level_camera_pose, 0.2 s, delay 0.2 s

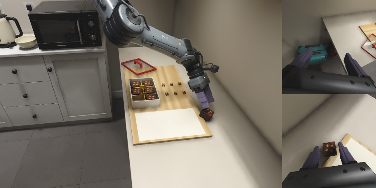R 286 546 659, 41 78 -47, -57 -18 -80, 55. L -78 405 1525, 68 68 -26, -36 0 -93, 94. Base. Camera 626, 0 61 80, 100 0 0
R572637415541578453443482420055 L480601631568568474464500407094 B500500500

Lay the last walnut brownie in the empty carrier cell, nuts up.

R572638414540578453442481420055
